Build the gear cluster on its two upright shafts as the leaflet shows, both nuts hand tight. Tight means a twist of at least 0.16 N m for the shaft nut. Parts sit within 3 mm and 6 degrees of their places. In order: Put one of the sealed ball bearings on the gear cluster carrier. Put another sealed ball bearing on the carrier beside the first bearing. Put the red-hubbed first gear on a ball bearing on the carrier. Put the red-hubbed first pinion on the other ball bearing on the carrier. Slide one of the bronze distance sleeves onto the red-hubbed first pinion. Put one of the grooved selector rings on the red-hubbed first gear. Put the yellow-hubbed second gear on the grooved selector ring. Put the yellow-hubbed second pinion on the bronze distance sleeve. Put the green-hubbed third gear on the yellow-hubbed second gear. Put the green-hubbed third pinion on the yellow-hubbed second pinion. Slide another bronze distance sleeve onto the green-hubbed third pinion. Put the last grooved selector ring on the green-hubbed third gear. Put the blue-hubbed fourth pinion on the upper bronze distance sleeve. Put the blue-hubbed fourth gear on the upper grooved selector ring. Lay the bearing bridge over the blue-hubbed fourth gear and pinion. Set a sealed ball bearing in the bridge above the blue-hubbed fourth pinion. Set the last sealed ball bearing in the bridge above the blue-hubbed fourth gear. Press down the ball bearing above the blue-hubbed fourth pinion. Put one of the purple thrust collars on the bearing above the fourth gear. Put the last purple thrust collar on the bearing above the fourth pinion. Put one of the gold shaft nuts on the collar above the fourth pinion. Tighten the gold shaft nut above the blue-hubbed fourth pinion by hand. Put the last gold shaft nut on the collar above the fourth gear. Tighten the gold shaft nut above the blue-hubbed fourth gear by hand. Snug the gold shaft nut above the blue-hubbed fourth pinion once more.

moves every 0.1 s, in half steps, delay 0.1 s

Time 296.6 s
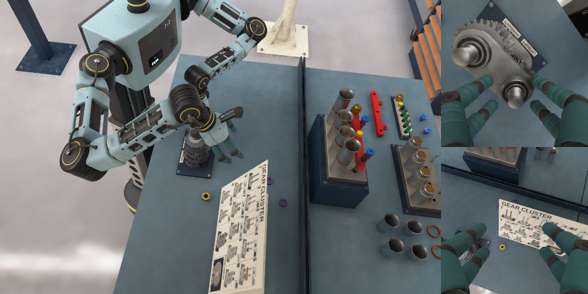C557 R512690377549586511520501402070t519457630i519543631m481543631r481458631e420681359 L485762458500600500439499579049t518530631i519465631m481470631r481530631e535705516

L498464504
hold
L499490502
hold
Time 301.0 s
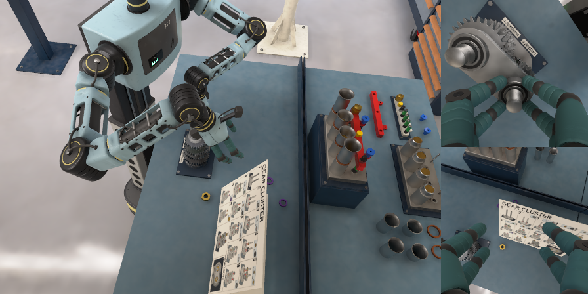C557 R512689377549586511520501402070t519457630i519543631m481543631r481458631e420681359 L485765458500600500439500579017t519516629i519483630m481481630r481518630e535706516

Lt499488496i501523490m501523490r501477490
hold
L498502504
L498500504
L499498502504500502500
L499498502507500503500
L499496502509500504500
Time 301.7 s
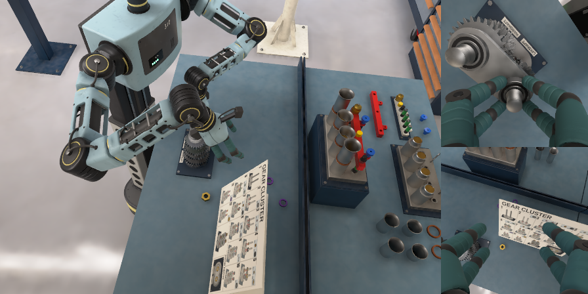C557 R512689377549586511520501402070t519457630i519543631m481543631r481458631e420681359 L485765458500600501439499579018t519517630i519483630m481482630r481518630e535706516

L499494502509500504500
hold
hold
hold
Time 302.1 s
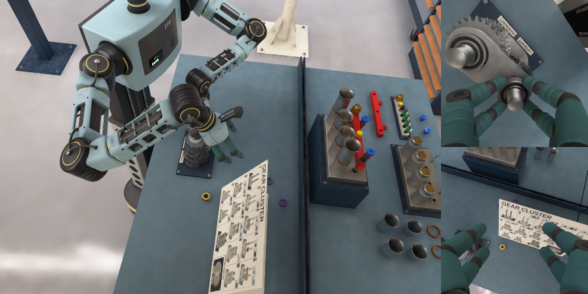C557 R512689377549586511520501402070t519457630i519543631m481543631r481458631e420681359 L485764458497600506439493579018t519517630i519483630m481482630r481518630e534706514

L499500502
L499502502
hold
L500502504
hold
L498500504
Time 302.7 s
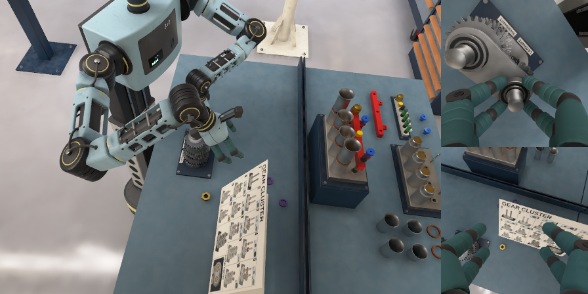C557 R512689377549586511520501402070t519457630i519543631m481543631r481458631e420681359 L485765458497600506439493579018t519517630i519483630m481482630r481518630e534706514

hold
L497500503
L497500501i501523490m501523490r501477490
L499500502i501523490m501523490r501477490
Li501522490m501523490r501477490
L498502504i501522490m501523490r501476490
Li501522490m501523490r501476490
Li501522490m501523490r501476489
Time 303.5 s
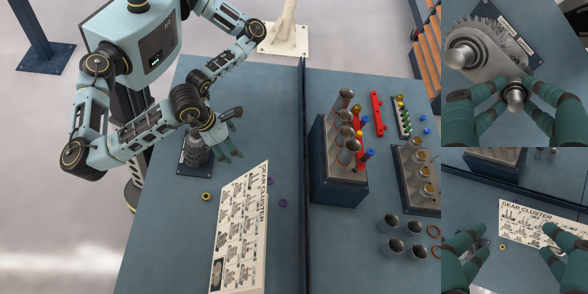C557 R512689377549586511520501402070t519457630i519543631m481543631r481458631e420681359 L485765458497600506439494579018t519517630i519483630m481482630r481518630e534706514

Li501522490m501523490r501476489
Li501522490m501523490r501476489
Li501522490m501523490r501476489
Lt499491497i501517493m501517493r501482493
Lt500497499i500506498m500506498r500494498
Lt500501500i500499500m500499500r500501500
Lt500503500i500497500m500497500r500503500
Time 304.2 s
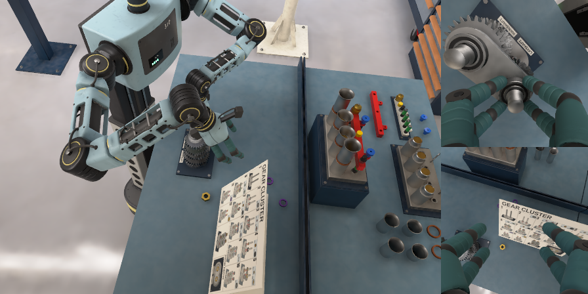C557 R512689377549586511520501402070t519457630i519543631m481543631r481458631e420681359 L485765458497600506439494579019t519518630i519483630m481481630r481519630e534706514

Lt500504500i500495500m500495500r500504500
Lt500510500i500489501m500490500r500509500
Li500487501m500489501r500509500
Li500487501m500489501r500505500
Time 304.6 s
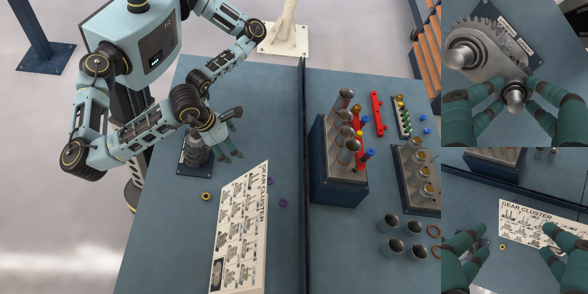C557 R511689377549586511520501402070t519457630i519543631m481543631r481458631e420681359 L485765458497600506439494579028t519523630i519479630m481476630r481524631e534706514

Lt499502501i500488502m500496501
Li500490502m500501501
L502500501i500491501m500503500
L501492503i500491502
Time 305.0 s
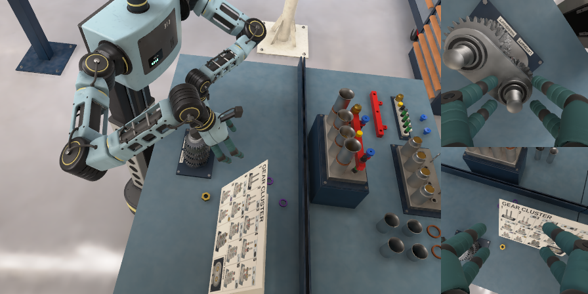C557 R511689377549586511520501402070t519457630i519543631m481543631r481458631e420681359 L485765458497600506439494579042t518529631i519471630m481469631r481529631e534706514

L501478503
L498462504499500497500i500499501
L498454504493500497500i500505500
L498456504491500496500i500507499
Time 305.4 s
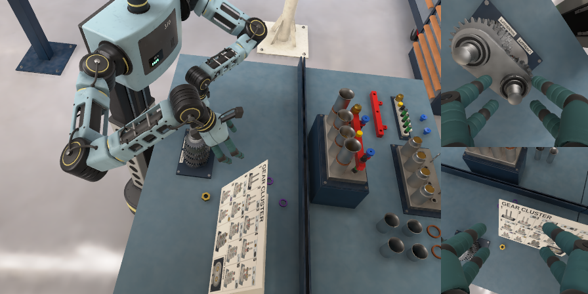C557 R512690377549586511520501402070t519457630i519543631m481543631r481458631e420681359 L485761458498600505439495579049t518529631i519464632m481470631r481529631e535705514

L498464504491500496500
L498478504
hold
hold
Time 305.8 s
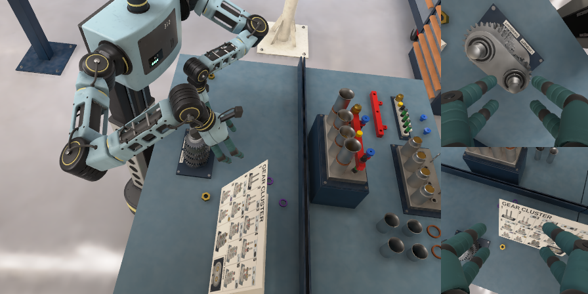C557 R511689377549586511520501402070t519457630i519543631m481543631r481458631e420681359 L485755458500600500439500579043t518529631i519470631m481470631r481529631e536702515

hold
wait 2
Lt500505501i500495502m500495502r500505502
Lt500517503i500483503m500483503r500517503
Lt500529501i500473502m500473502r500529502
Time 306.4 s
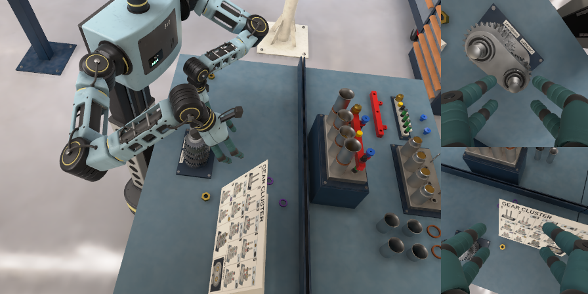C557 R512689377549586511520501402070t519457630i519543631m481543631r481458631e420681359 L485755458500600501439499579048t518532632i519468632m481468632r481532632e536702515

Lt500529499i500471499m500472499r500528500
Lt500520497i500478497m500478497r500522497
Li500487497m500487497
hold
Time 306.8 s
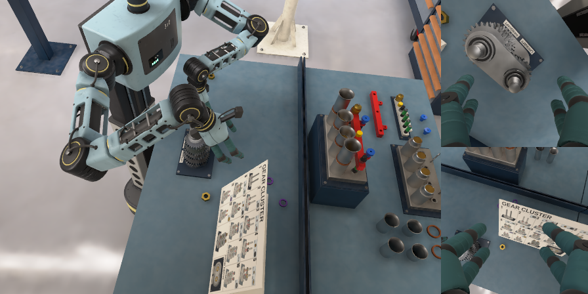C557 R512689377549586511520501402070t519457630i519543631m481543631r481458631e420681359 L485755458500600501439499579110t518564632i519438632m481438632r481562632e536702515

hold
L504490502498498499500
L513476501498494499500
L532456492498486499500
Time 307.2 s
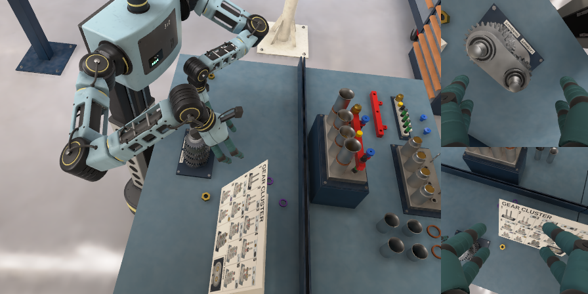C557 R512689377549586511520501402070t519457630i519543631m481543631r481458631e420681359 L485754458500600500438500579112t518566631i519434631m481435631r481565631e536702515

L555440485498476499500t500495500i500506500m500506500r500494500e516464514
L582438473500468500500t500488500i500512500m500512500r500488500
L603446465500462500500i500512500m500512500r500488500
L617464458500462500500t500489500i500511500m500511500r500489500
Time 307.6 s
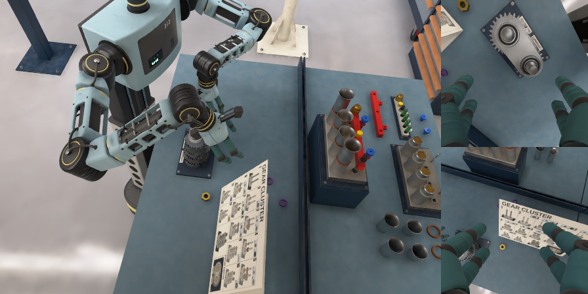C557 R511689377549586511520501402070t519457630i519543631m481543631r481458631e420681359 L496744454500600500427500569099t518557632i519442632m481442631r481558631e538697517

L624480457498462499500t500489500i500511500m500511500r500489500
L629494454498464499500t500489496i500511496m500511496r500489496
L629504454498464499500t500489490i500511491m500511491r500489491
L628514454499464497500t500484482i500515484m500515484r500485484
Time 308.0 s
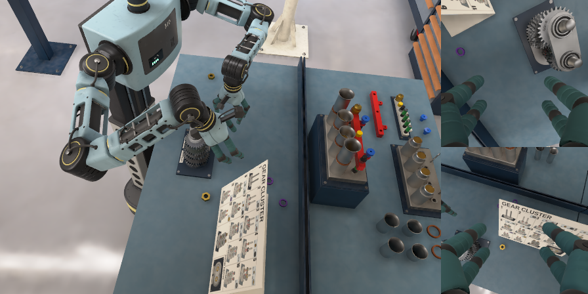C557 R512689377549586511520501402070t519457630i519543631m481543631r481458631e420681359 L518741446499600500413499550072t518543629i519456630m481456630r481544630e540693519

L628520454499466497500t500486485i500515484m500515484r500485484e498490471
L628526454499466497500t499498498i500503499m500503499r500497499e494490458
L626530453497464497500t500496499i500510496m500510496r500490496
L621532455497462497500t500499499i500501499m500501499r500499499
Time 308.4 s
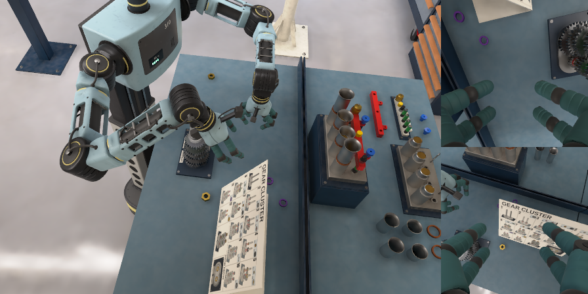C557 R512689377549586510520501402070t519457630i519543631m481543631r481458631e420681359 L541745437499600501405498530047t519531617i519468618m481468618r481532618e539692514

L610532459498464495500t499492495i500510494m500510494r500490494
L585524470498470495500t499490494i500515492m500515492r500485492
L557516479498478495500t500500498i500500496m500499496r500501496
L531508490t500500498i500502496m500502496r500498496
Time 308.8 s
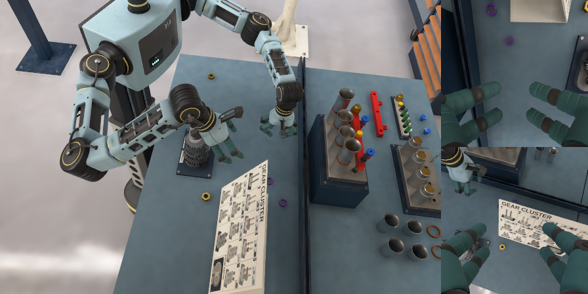C557 R512690377549586511520501402070t519457630i519543631m481543631r481458631e420681359 L560750429499600500400499509025t518522611i519481612m481481612r481519612e536691503

Lt500505500i500492500m500492500r500508500
Lt500503501m500495501r500505501
L498500504i500495501
hold
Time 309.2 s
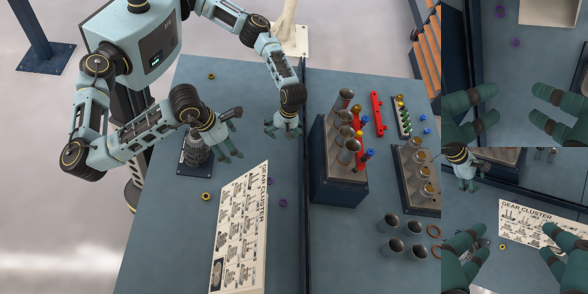C557 R511689377549586511520501402070t519457630i519543631m481543631r481458631e420681359 L562750428500600500400500506036t518526611i519474611m481474611r481526611e535691500

L498500504500500500500 B500499500
B503492500
B508482500
B510475500
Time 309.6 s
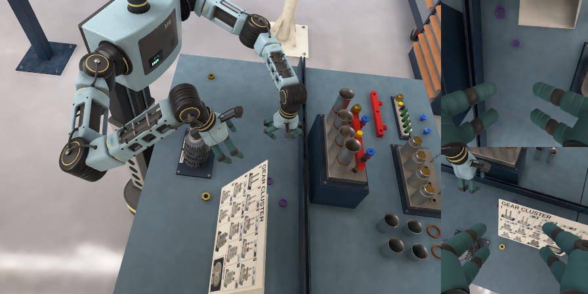C557 R511689376549586510520500402070t519457630i519543631m481543631r481458631e420681357 L562750427500600499400500506038t518527612i519473611m481473612r481527612e534691499

B509478500
hold
hold
hold
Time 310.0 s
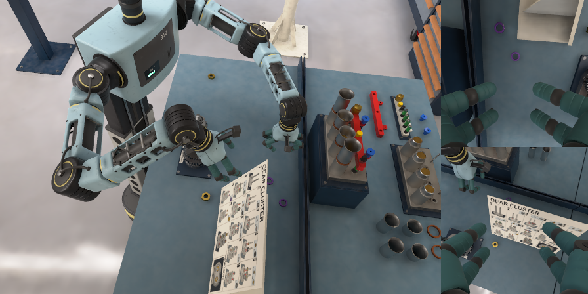C557 R510691363549586512520502402070t519457630i519543631m481543631r481458631e419681348 L561751415500600501400500506038t518527612i519473611m481473612r481527612e533691490

hold
hold
hold
hold
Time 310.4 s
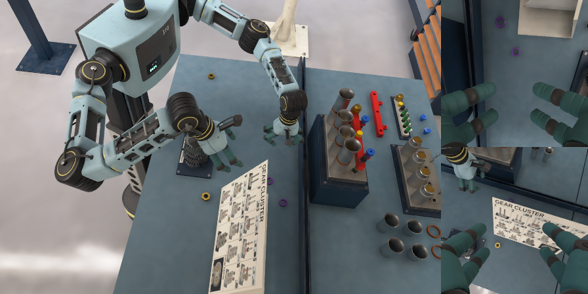C557 R511689369549587510520500402070t519457630i519543631m481543631r481458631e419681349 L561750420500600499400500506038t518527612i519473611m481473612r481527612e534691491

hold
hold
hold
hold
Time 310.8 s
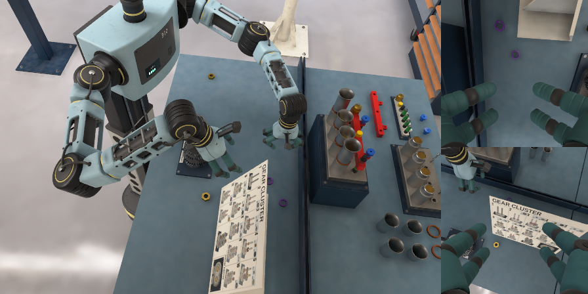C557 R510690366549586511520501402070t519457630i519543631m481543631r481458631e419681349 L561751418500600500400500506038t518527612i519473611m481473612r481527612e533691491

hold
hold
R498506499e504508500 L498506499e498506495
R497516501e504518500 L499516502e497518497
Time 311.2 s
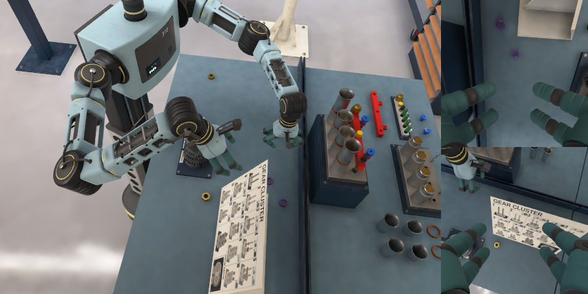C557 R510689367549586511520501402070t519457630i519543631m481543631r481458631e419681349 L561751418500600500400500506038t518527612i519473611m481473612r481527612e533691491

R498528505e504532500 L498528505e499530497
R499542506e504544500 L499540506e497542497
R499554506e502552501 L499554506e498550495
R498560504e500556500 L498562504e496556494
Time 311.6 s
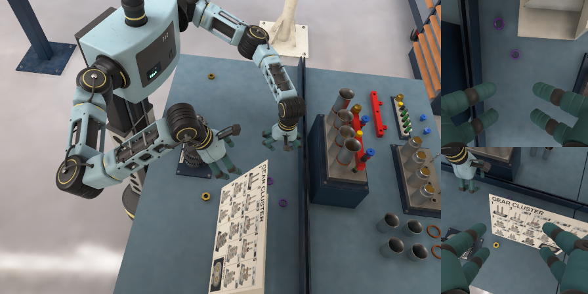C557 R510695367549586511520501402070t519457630i519543631m481543631r481458631e419686349 L561756419500600500400500506038t518527612i519473611m481473612r481527612e533696491

R499560502e500556500 L497560501e496556494
R499554502e502554501 L497554503e498554495
R498550504e502552501 L498550504e497552497
R498546504e504550500 L499548506e497550497
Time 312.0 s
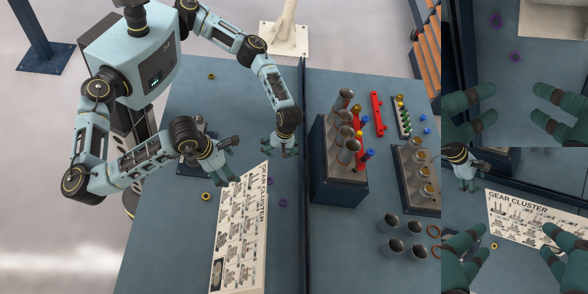C557 R510706367549586511520501402070t519457630i519543631m481543631r481458631e418696349 L561767418500600500400500506038t518527612i519473611m481473612r481527612e533706490

R498544505e504548500 L500546504e498546495
R498546504e504550500 L498546504e498548495
R498550504e504550500 L497548503e498550495
R499548502e504550500 L497548503e497550497
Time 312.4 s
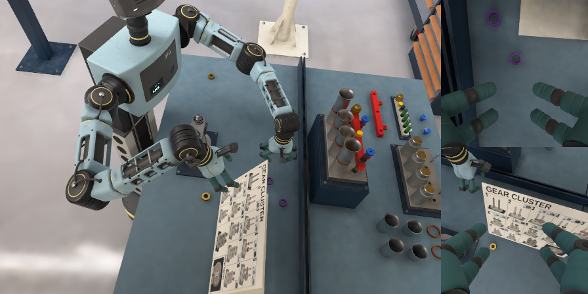C557 R510715367549586511520501402070t519457630i519543631m481543631r481458631e418704349 L561776419500600500400500506038t518527612i519473611m481473612r481527612e533714490

R498544504e504548500 L498544504e499546497
R498546504e504548500 L498546504e498548495
R500544504e504548500 L498544504e498546495
R500544504e504546500 L498544504e498546495
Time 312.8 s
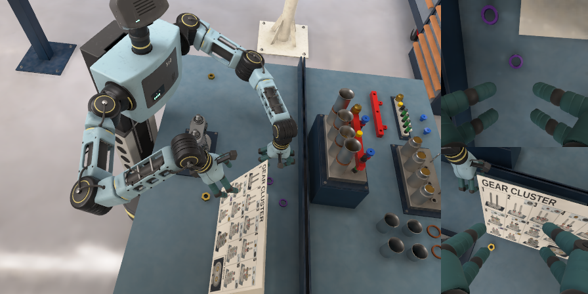C557 R510723367549586511520501402070t519457630i519543631m481543631r481458631e418713349 L561784419500600500400500506038t518527612i519473611m481473612r481527612e533723491

R498544504e504546500 L498544504e500546496
R498548504e504550500 L498548504e500550496
R498550504e504554500 L498550504e500552496
R498544504e508554501 L499544502e500550496
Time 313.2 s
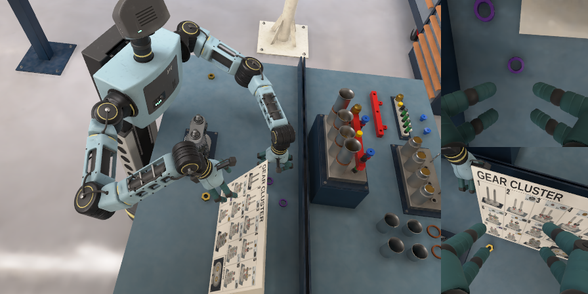C557 R510732367549586511520501402070t519457630i519543631m481543631r481458631e418721349 L561793419500600500400500506038t518527612i519473611m481473612r481527612e533732491

R498534504e509546500 L501534503e500542496
R498520504e506528501 L500520504
hold
L498502504
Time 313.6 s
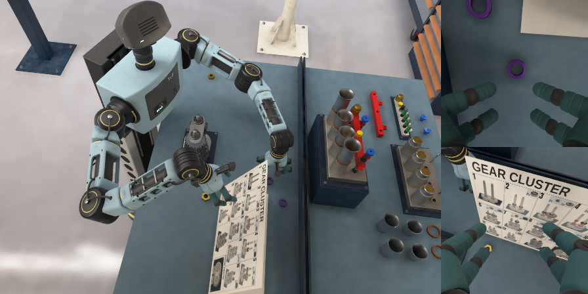C557 R510737367549586511520501402070t519457630i519543631m481543631r481458631e419729349 L561798419500600500400500506038t518527612i519473611m481473612r481527612e534739491

hold
R499500502
hold
hold
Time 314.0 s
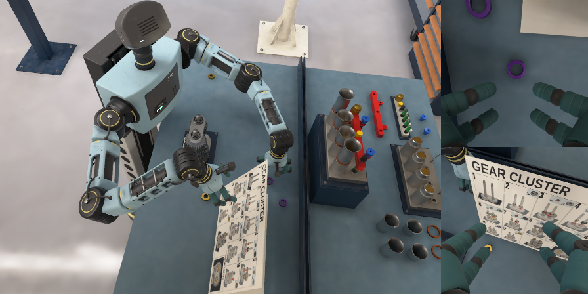C557 R510738367549586511520501402070t519457630i519543631m481543631r481458631e419729349 L561799419500600500400500506038t518527612i519473611m481473612r481527612e533739491

L498508504
L497518503
L497536503
L495552502
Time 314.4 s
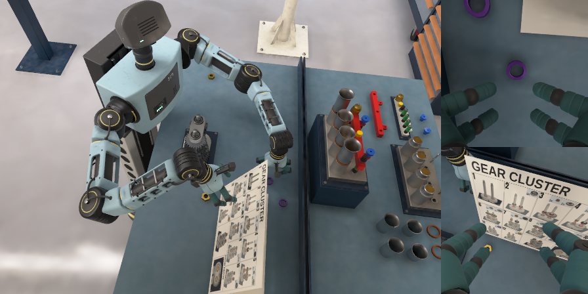C557 R510738367549586511520501402070t519457630i519543631m481543631r481458631e419729349 L561801418500600500400500506038t518527612i519473611m481473612r481527612e533740490

L494562504
L495560502500500500500
L497550503
L498538504t500498498i500503498m500502498r500498498
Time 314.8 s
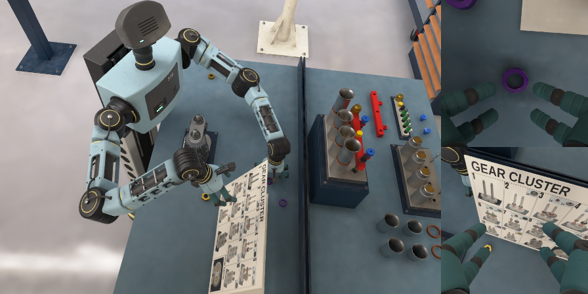C557 R510738367549586511520501402070t519457630i519543631m481543631r481458631e419729349 L560811418500600500400500506038t518527612i519473611m481473612r481527612e531744489

L498526504
L498516504t500498498i500503498m500502498r500498498
Lt500497499i500503499m500503499r500497499
Lt500496499i500504499m500504499r500496499
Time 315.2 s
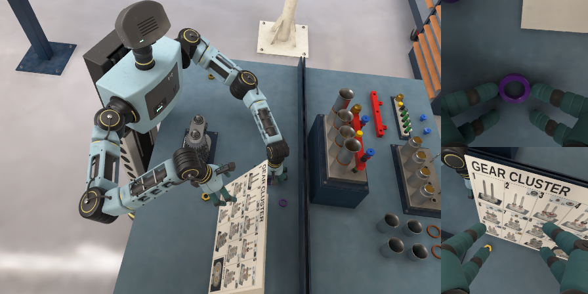C557 R510738367549586511520501402070t519457630i519543631m481543631r481458631e419729349 L560815418500600500400500506033t518525610i519476610m481475610r481525610e530746488

Lt500496499i500505499m500504499r500496499
Lt500501500i500500499m500505500r500495500
Lm500505500r500495500
Lm500505500r500495500
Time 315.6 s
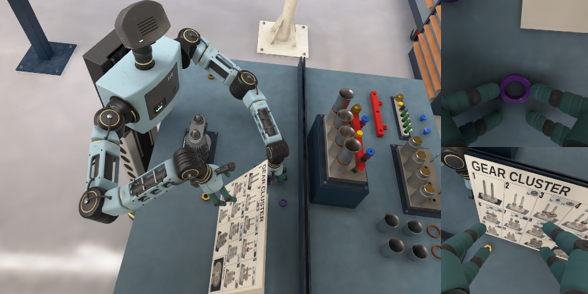C557 R510738367549586511520501402070t519457630i519543631m481543631r481458631e419729349 L560816418500600500400500506031t518524609i519477609m481479609r481521609e529746488

Lm500505500r500495500
Lm500505500r500495500
Lm500505500r500495500
Lm500505500r500495500
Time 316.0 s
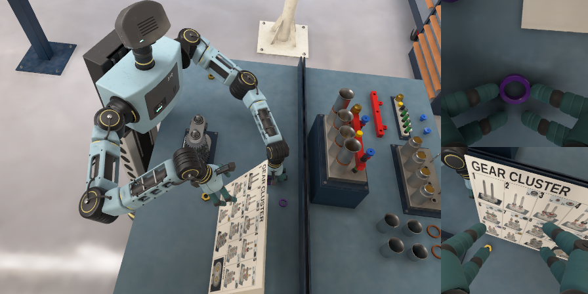C557 R510738367549586511520501402070t519457630i519543631m481543631r481458631e419729349 L560816418500600500400500506032t518524609i519476609m481485609r481515609e529746488

Lm500505500r500495500
Lm500505500r500495500
Lm500505500r500495500
Lm500505500r500495500
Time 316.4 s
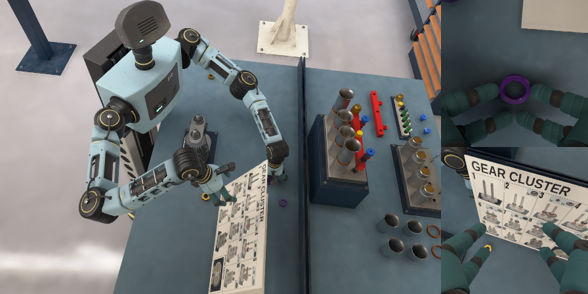C557 R510738367549586511520501402070t519457630i519543631m481543631r481458631e419729349 L560816418500600500400500506032t518524609i519476609m481491609r481509609e529746488

Lt500499500m500501500r500499500
Lt500495498i500507497m500504496r500496496
Lt500491495i500513493m500509491r500491491
Lt500489494i500517490m500513489r500487489
Li500515491m500511490r500489490
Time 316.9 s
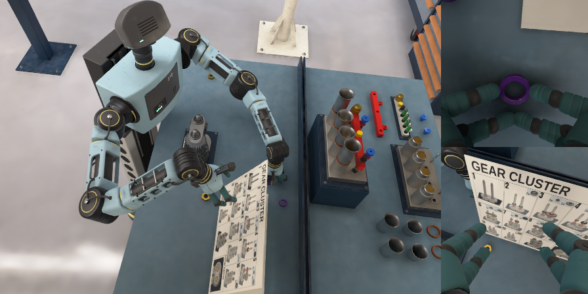C557 R510738367549586511520501402070t519457630i519543631m481543631r481458631e419729349 L560816418500600500400500506028t518522608i519478608m481494607r481506607e529747488

Lt500490495i500515491m500512491r500489491
Li500513493m500511491
Lt500493496i500511495m500511492r500489492
Lt500492496i500512494
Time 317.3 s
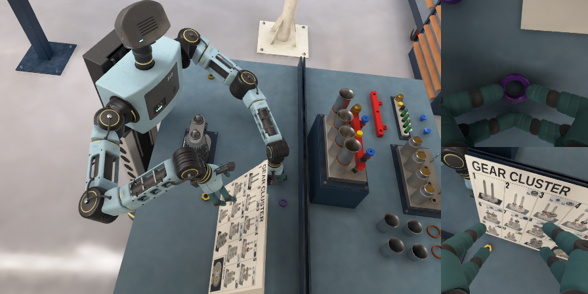C557 R510738367549586511520501402070t519457630i519543631m481543631r481458631e419729349 L560815418500600499400500506022t518519607i519481606m481495607r481505607e530746488

hold
Lt500491495i500513493m500513490r500487490
L500506504
L499496506
L497480512502504501500
L494450528502516501500
L487418549502530501500i500515491
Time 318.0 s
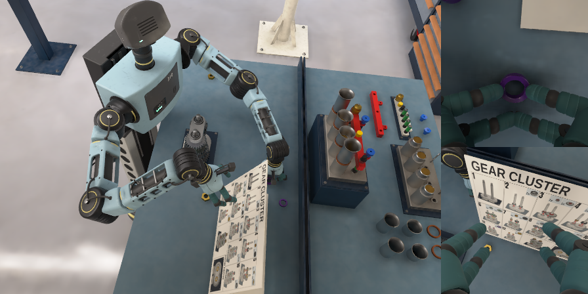C557 R510738367549586511520501402070t519457630i519543631m481543631r481458631e419729349 L560814419500600500400500507022t518519607i519481608m481495608r481505608e530746489

L477396573500548500500e546464593
L465388589502560501500
L450388594502568501500
L435390587504570502500
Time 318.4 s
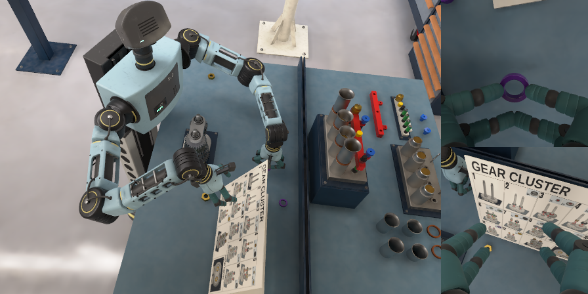C557 R510738367549586511520501402070t519457630i519543631m481543631r481458631e419729349 L557798429501600499405501531021t518518607i519481608m481495608r481505608e538741504

L420394576503572503500
L407398566503574503500
L392404555505576502500e506462536
L382408544504576502500e505452518
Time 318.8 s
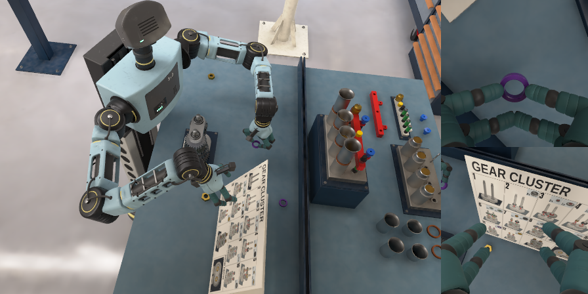C557 R510738367549586511520501402070t519457630i519543631m481543631r481458631e419729349 L544780443501600499427502568021t518518607i519481609m481495608r481505608e541735519

L373418531504578502500i500515489m500514489r500486489e505444498
L366428517504580502500e505434478
Re500498500 L356442500504582502500e501438448
L351454482504584502500e495436421
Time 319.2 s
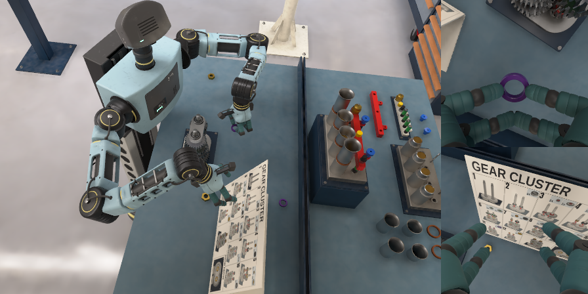C557 R510738367549586511520501402070t519457630i519543631m481543631r481458631e419730349 L523765449502600499467502594021t518518607i519481609m481495608r481505608e542726521

L350472462503584503500e485446395
L359486448503582503500
L388498451501566503500
L420502463501548503500
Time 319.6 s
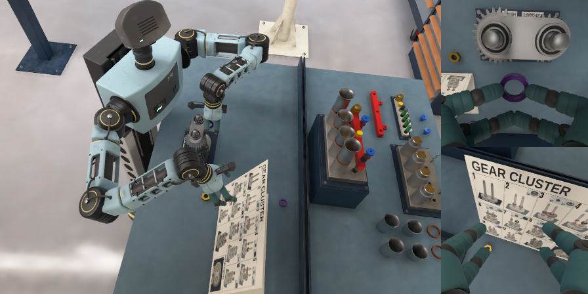C557 R510738367549586511520501402070t519457630i519543631m481543631r481458631e419729349 L497759443502600500516500599021t518518607i519481609m481495608r481505608e540716504

L456504481499526502500
Lt500492496i500516488
hold
L499498502
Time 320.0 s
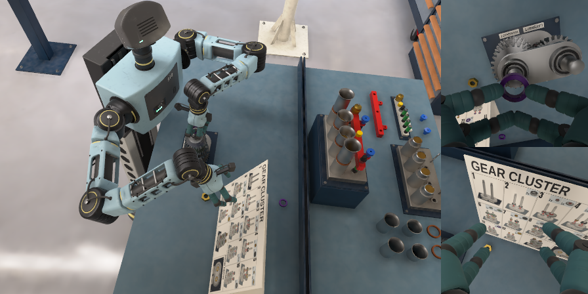C557 R510738367549586511520501402070t519457630i519543631m481543631r481458631e419729349 L487759438502600500537499593021t518518607i519481609m481495608r481505608e537715494

hold
hold
L498504504
L498510504499500502500
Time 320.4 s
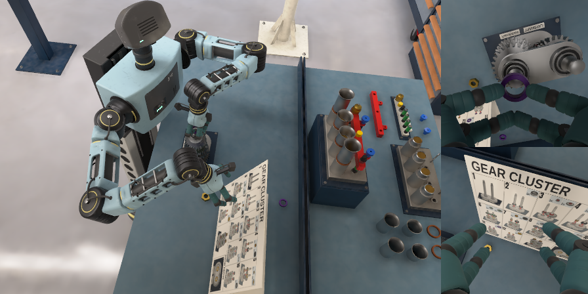C557 R510738367549586511520501402070t519457630i519543631m481543631r481458631e419729349 L487759438501600500537500593021t518519608i519482608m481495608r481505608e537715494

L498520504
L498528504
L498532504
L498530504
